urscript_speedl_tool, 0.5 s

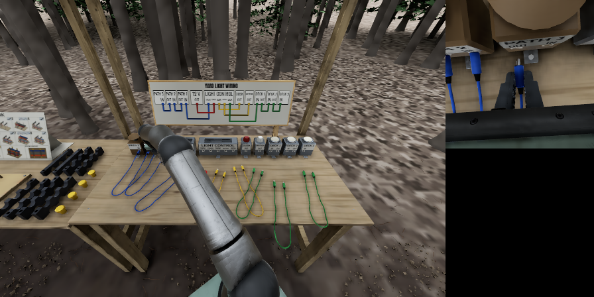R -353 616 711, 0 93 37, 100 0 -1, 11. Head -33 39. Camera 665, 0 63 78, 100 0 0

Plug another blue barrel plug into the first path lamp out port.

speedl(in_tool([0.000, 0.000, 0.002, 0.00, 0.01, -0.01]), a=5)
rq_move(254)
set_head([0.00, 0.00])
